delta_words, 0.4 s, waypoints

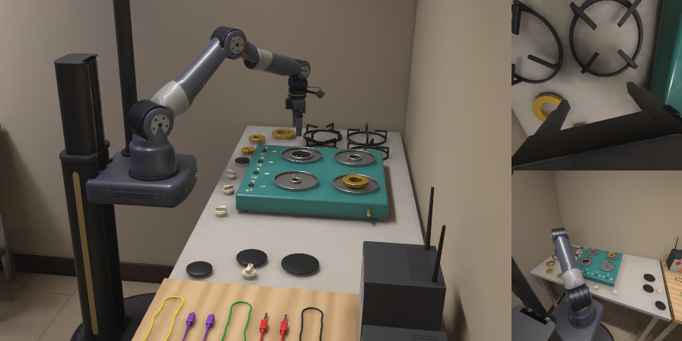R 154 726 2165, 0 100 -1, 5 -1 -100, 109. Base. Camera 1650, 0 38 92, 100 0 0

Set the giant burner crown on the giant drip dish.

R left 45 down 39 away 145 cw 1
